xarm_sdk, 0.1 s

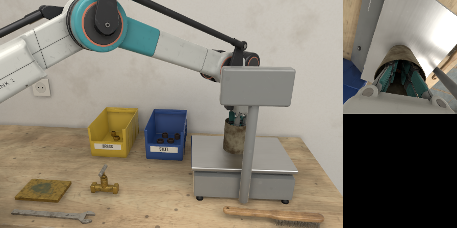R 666 561 147, 0 0 -100, 27 -96 0, 15. Camera 537 -330 573, -10 93 -36, 99 10 0
arm.set_servo_cartesian([666.5, 560.9, 147.4, -179.8, 0.1, 15.9])
arm.set_gripper_position(109)

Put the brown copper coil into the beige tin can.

arm.set_servo_cartesian([666.8, 560.9, 133.4, -179.8, 0.1, 15.9])
arm.set_gripper_position(114)
